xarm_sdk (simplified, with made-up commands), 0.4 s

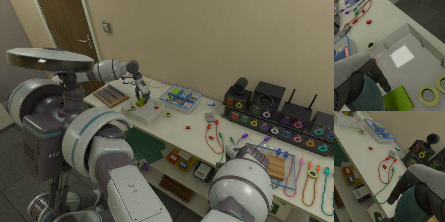R 392 -567 164, 1 -1 -100, 87 50 0, 19, tips 21 31 153, 23 86 155, 9 55 93. L 676 201 47, 0 25 -97, -1 97 25, 24, tips 21 -27 153, 23 -89 155, 8 -54 93. Base. Camera -162 -666 943, 60 46 -65, 58 -82 -5
right.set_servo_cartesian([391.9, -567.4, 163.7, -180.0, 0.7, 119.7])
right.set_gripper_position(135)
right.move_thumb(21.4, 30.8, 153.4)
right.move_index(22.6, 85.6, 154.7)
right.move_middle(8.5, 54.6, 93.1)
left.set_servo_cartesian([675.8, 200.7, 47.3, 165.3, -0.1, -179.3])
left.set_gripper_position(174)
left.move_thumb(21.2, -26.8, 152.9)
left.move_index(22.6, -88.8, 154.7)
left.move_middle(8.4, -54.5, 92.6)
base.move(0.0, 0.0, 0.0)

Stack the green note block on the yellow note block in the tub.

right.set_servo_cartesian([391.9, -567.2, 163.7, -180.1, 0.7, 119.7])
right.move_thumb(21.6, 30.6, 153.4)
right.move_index(22.1, 85.3, 154.7)
right.move_middle(8.5, 54.5, 93.2)
left.set_servo_cartesian([676.0, 203.7, 39.7, 154.0, 0.1, -179.3])
left.move_thumb(21.4, -27.2, 152.9)
left.move_index(22.5, -88.4, 154.7)
left.move_middle(8.4, -54.5, 92.4)
base.move(-0.2, -0.1, 0.0)
